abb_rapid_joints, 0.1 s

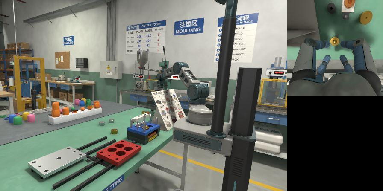R joints 68 -37 44 69 0 66 14, 538 -406 910, 0 0 -100, 71 -71 0, 52, tips 0 -35 157, 35 0 157, 0 36 157, -35 0 158. Torso joints 579. Base. Camera -150 972 1207, 53 -83 -15, -84 -54 5
MoveAbsJ [68.4,-37.3,44.5,69.0,-0.1,66.5,13.8], vmax, fine, tool0;
g_MoveTo 52.0;
Set_thumb [0.0,-35.4,157.2];
Set_index [35.5,0.0,157.3];
Set_middle [0.0,35.6,157.3];
Set_ring [-35.2,0.0,157.7];
Set_torso [578.6];
Set_base [0.0,0.0,0.0];

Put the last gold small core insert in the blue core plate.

MoveAbsJ [68.4,-37.3,44.9,69.2,0.0,65.9,13.8], vmax, fine, tool0;
g_MoveTo 57.1;
Set_thumb [0.0,-39.4,157.2];
Set_index [39.5,0.0,157.3];
Set_middle [0.0,39.6,157.3];
Set_ring [-39.2,0.0,157.7];
